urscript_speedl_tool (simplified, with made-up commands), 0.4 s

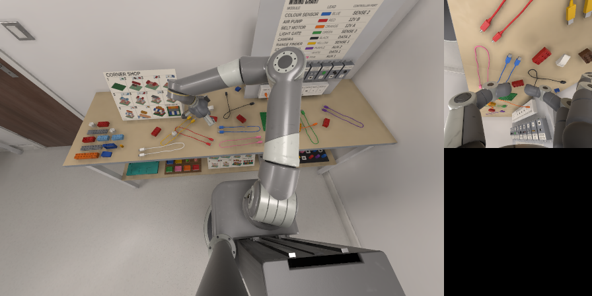R -64 664 558, 39 88 25, -39 -8 92, 23, tips 0 -24 158, 30 123 159, 0 22 160, -30 125 157. Base. Head -4 62. Camera 823, 0 88 47, 100 0 0

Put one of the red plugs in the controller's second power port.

speedl(in_tool([0.168, -0.124, 0.001, 0.49, -0.04, 0.93]), a=5)
rq_move(217)
set_thumb([0.000, 0.000, 0.000])
set_index([0.000, 0.000, 0.000])
set_middle([0.000, 0.000, 0.000])
set_ring([0.000, 0.000, 0.000])
set_base([0.000, 0.000, 0.000])
set_head([0.00, 0.00])
